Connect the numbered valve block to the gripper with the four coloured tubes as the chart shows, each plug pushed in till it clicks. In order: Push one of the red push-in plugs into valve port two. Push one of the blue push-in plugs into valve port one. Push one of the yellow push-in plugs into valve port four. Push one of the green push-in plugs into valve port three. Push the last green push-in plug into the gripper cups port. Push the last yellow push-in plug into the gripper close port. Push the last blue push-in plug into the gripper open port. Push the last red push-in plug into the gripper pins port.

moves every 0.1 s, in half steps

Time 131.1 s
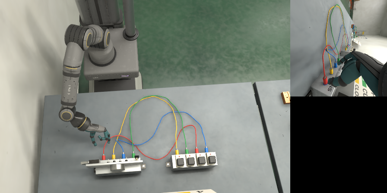C568 R450798316513573433598501520032t513509605i513570605m505536562e436714399

R491408629
R492414623
R492424609
R495444582
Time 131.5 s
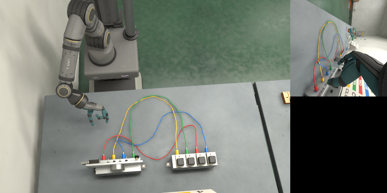C568 R449784335513572432598501520033t513508605i513571605m505536562e439705422

R495466548
R498486521
hold
hold
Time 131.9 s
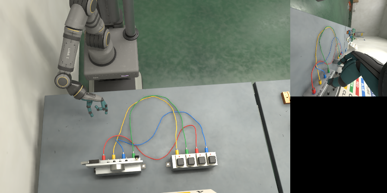C568 R448780342514573433598500520033t513508605i513571605m505536562e440704429

hold
hold
hold
hold
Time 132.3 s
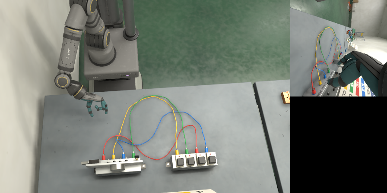C568 R448780342514573433598500520033t513508605i513571605m505536562e440704429

hold
hold
